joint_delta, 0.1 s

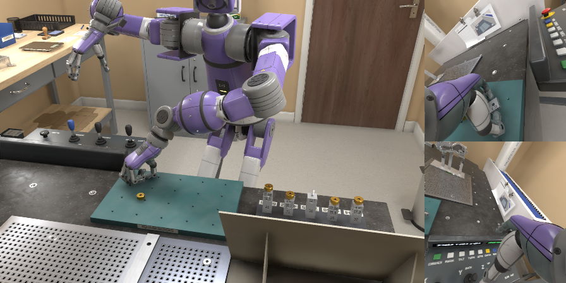R joints 120 97 -66 143 80 -91 61, 350 -332 272, 0 0 -100, 95 -30 0, 96, tips 15 -12 123, 21 106 124, 4 106 125, -13 107 122. L joints 109 23 -111 104 41 -50 70, 490 -44 14, 0 0 -100, -83 56 0, 18, tips 17 -24 107, 17 -70 107, 6 -44 74, -10 -40 66. Torso joints 441. Camera 1225 640 695, -76 -44 -48, -50 87 -1

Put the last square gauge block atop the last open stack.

L500500500500500500500493t500495500i500505500m500500500r500500501
